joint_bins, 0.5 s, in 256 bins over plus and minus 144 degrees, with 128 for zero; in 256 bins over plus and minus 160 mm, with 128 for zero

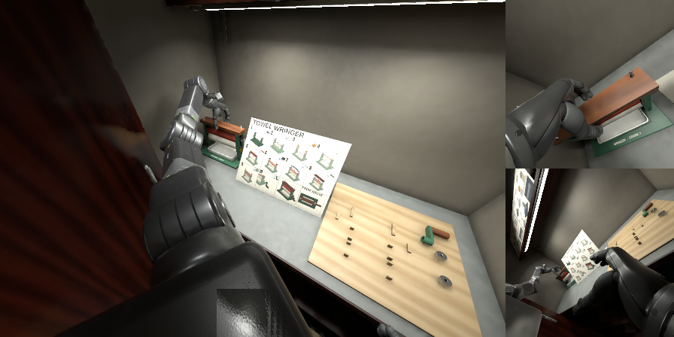R joints -31 12 -2 138 -86 58 -163, 197 -21 182, -28 96 6, 96 27 3, 96, tips 15 -12 123, 21 106 124, 4 106 125, -13 107 122, -28 104 102. L joints 11 79 36 35 63 -75 -33, 247 859 191, -1 -1 -100, -86 -51 1, 65, tips 15 -6 125, 23 -86 126, 6 -87 125, -10 -41 60, -22 -40 54. Torso joints 390. Base. Head 63 41. Camera 26 79 590, 34 67 -66, 89 -45 0

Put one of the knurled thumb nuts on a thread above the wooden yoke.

128 128 128 128 128 128 128 255 128 128 128 128 128 128 128 128 128 128 128 128 128 128 128 135 133 115 126 135 127 129 171 128 127 128 128 128 128 128 129 129 128 128 129 127 127 128 128 128 128 128 128 128
